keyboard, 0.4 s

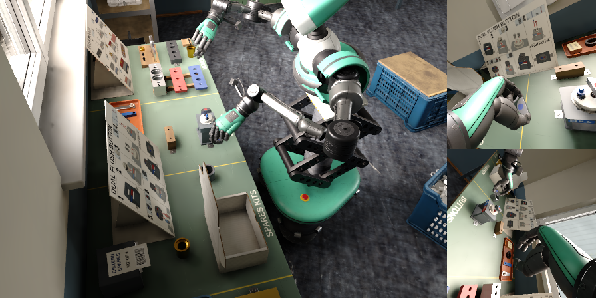R -100 807 1382, -55 81 -20, -3 -26 -97, 23, tips 15 27 124, 24 65 125, 7 66 125, -10 40 66, -21 39 60. L -15 942 1016, -25 97 8, 76 14 63, 24, tips 15 -20 124, 15 -72 126, 6 -45 62, -10 -43 56, -22 -42 50. Base. Camera 1047, 0 70 71, 100 0 0

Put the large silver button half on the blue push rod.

L> a34 r54 w86 i2 e18 l6 x15
